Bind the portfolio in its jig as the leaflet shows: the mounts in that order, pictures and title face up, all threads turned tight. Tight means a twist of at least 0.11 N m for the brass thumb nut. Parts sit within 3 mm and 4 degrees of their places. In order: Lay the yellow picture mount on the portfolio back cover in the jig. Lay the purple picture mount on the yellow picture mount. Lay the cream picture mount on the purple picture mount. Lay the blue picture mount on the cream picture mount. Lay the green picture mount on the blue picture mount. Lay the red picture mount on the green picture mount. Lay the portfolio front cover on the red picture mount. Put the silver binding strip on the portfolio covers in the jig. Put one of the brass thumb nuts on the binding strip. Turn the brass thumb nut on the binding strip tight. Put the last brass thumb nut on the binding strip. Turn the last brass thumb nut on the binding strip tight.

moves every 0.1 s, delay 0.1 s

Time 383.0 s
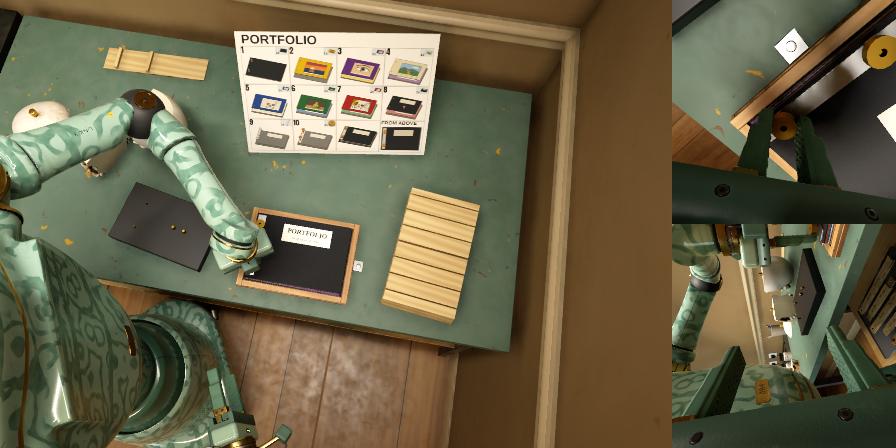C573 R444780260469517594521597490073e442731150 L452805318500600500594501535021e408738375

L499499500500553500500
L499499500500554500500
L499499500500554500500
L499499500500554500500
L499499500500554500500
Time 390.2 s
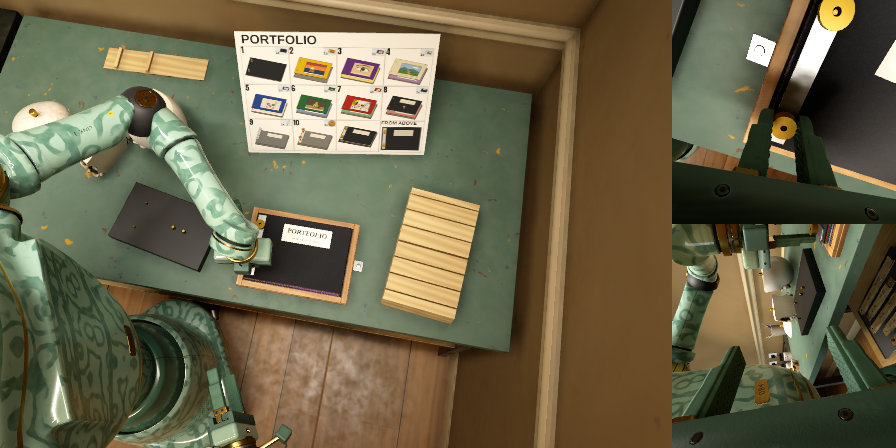C573 R444780260469517594521597490073e442731151 L452805318500600500599500486020e409737375

L499499500500556500500
L499499500500555500500
L499499500500555500500
L499499500500555500500
L499499500500556500500
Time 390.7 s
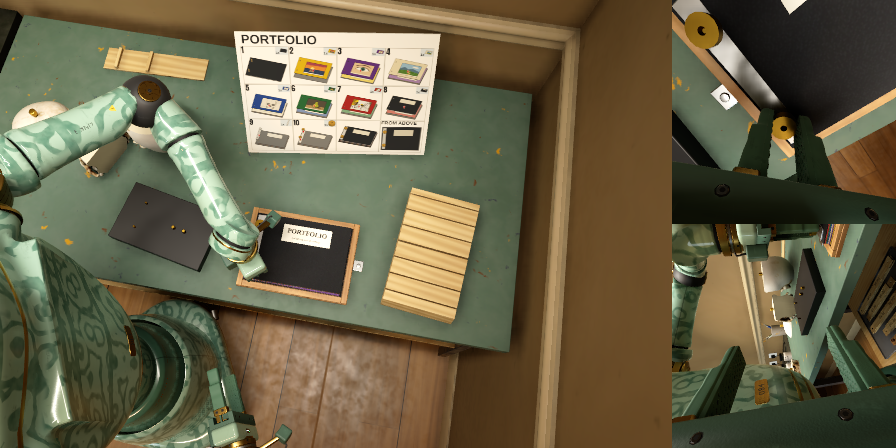C573 R444780260469517594521597490073e442731151 L452805318500600500541500409020e413728375

L499499500500556500500
L499499500500555500500
L499499501500555500500
L499499501500556500500
L499499501500556500500
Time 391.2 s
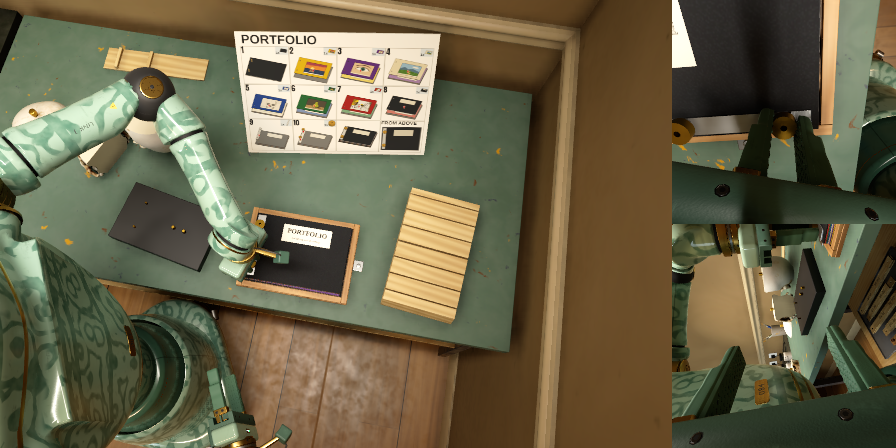C573 R444780260469517594521597490073e442731151 L452805318501600500444500417020e417720375

L499499501501555500500
L499499501501555500500
L499499501501556500500
L499499501500556500500
L500499501500556500500e508482493
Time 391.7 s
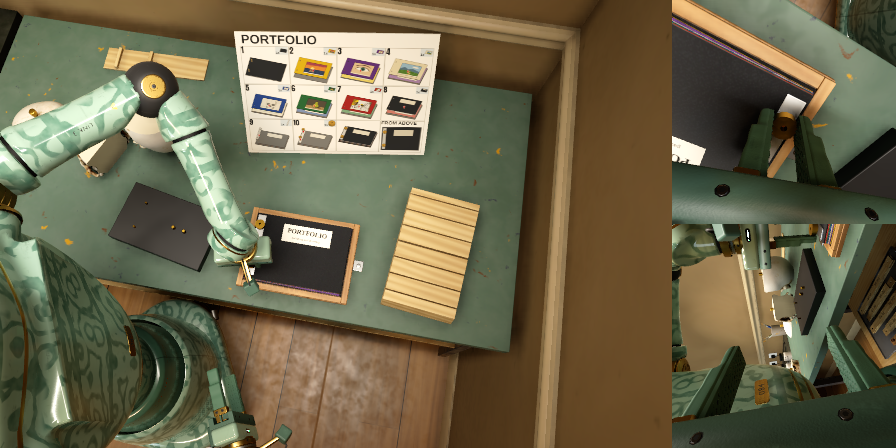C573 R444780260469517594521597490073e442731151 L452805318501600500400501503020e421713372

L500499501500555500500
L500499501501556500500
L500499501501555499500
L500499501500555499500e503494496
L500499501500556500500e502497497
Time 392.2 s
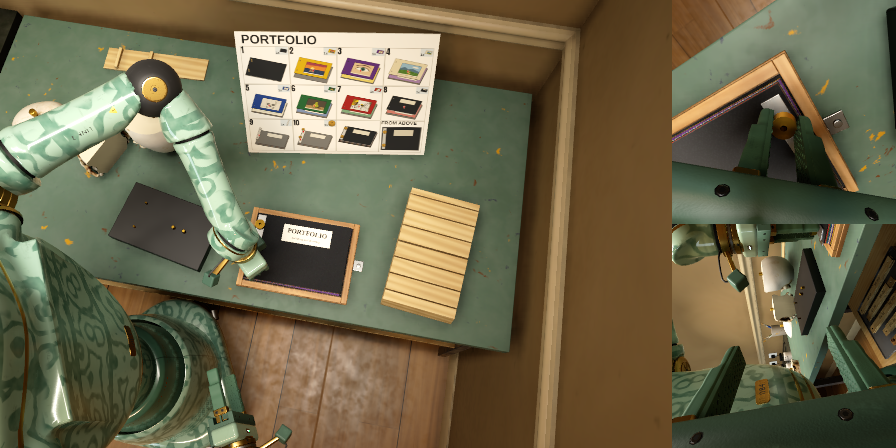C573 R444780260469517594521597490073e442731150 L452805318500600499449501586020e424705368

L500499500500556500500e500501500
L500499500500555500500
L500499500500555499500
L500499500500553499510
L500499500500533500500
